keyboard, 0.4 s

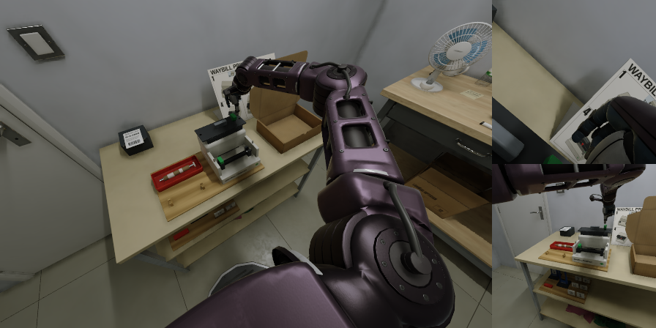R -55 396 588, 0 100 0, -55 0 84, 34, tips 12 7 104, 13 72 105, 6 36 63, -8 34 55, -18 33 50. Camera 627, 0 79 61, 100 0 0

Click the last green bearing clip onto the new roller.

> d1 f21 q1 x9 thumb 0 6 0 index 0 -6 -1
